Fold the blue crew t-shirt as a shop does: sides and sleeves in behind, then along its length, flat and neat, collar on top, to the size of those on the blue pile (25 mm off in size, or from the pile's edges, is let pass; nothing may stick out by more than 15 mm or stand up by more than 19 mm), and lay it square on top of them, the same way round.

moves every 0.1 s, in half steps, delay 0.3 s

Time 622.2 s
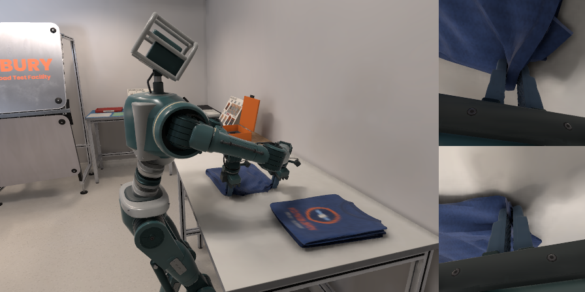C516 R563642558490596527534529410006e542576474 L507642540491595529534530411015e490576594

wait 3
R500500500500500500490 L500502500500500500492
L500500500500500500492
L501500497498500501493
L501502497498500501495
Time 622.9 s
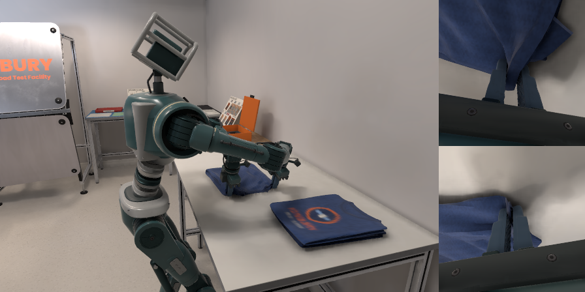C516 R563642558490596527534529410006e542576474 L507642540491595529534530411015e490576594

L500502500499500498495
R502500499 L500502500499500498495
hold
hold
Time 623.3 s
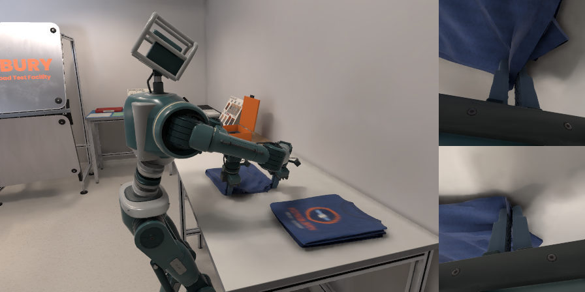C516 R563642558490596527534529411005e542576473 L507641539491595529534530411009e490576594

hold
R499496503 L499498498
R499490503 L500492500
R499484503 L501486502
R499480503 L501482502
R499478503 L500478500e505482504
